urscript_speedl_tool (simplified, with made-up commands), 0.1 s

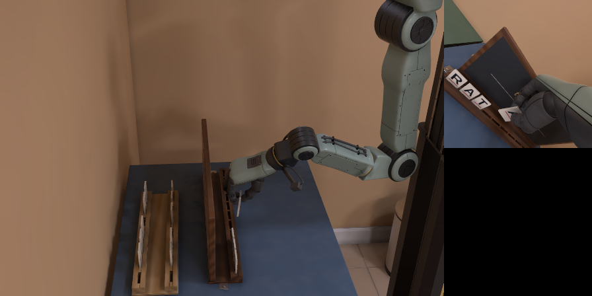R 50 909 1288, -15 93 33, -99 -14 -5, 1, tips 20 45 148, 30 66 149, 8 64 150, -13 52 67. Camera 1060, 0 50 86, 100 0 0

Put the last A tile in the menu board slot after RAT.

speedl(in_tool([0.075, 0.018, 0.144, -0.04, -0.03, -0.14]), a=5)
rq_move(255)
set_thumb([0.000, 0.000, 0.000])
set_index([0.000, 0.000, 0.000])
set_middle([0.000, 0.000, 0.000])
set_ring([0.000, 0.000, 0.000])
